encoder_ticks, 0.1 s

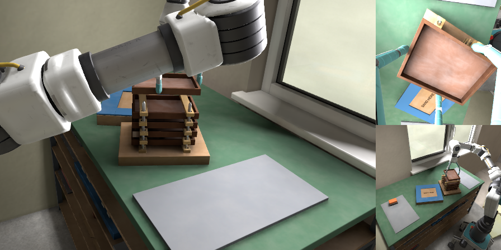R joints 128 35 -93 88 -70 102 92, 560 -100 1010, 0 0 -100, -80 60 0, 144, tips 0 -73 201, 70 41 200, -69 41 200. Torso joints 192. Base. Camera -26 -707 1290, 66 61 -44, 70 -71 8
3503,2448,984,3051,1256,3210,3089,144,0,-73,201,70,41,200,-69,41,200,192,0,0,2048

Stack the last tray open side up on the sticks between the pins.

3483,2455,979,3063,1247,3194,3091,128,0,-68,201,46,35,203,-45,36,202,192,0,0,2048
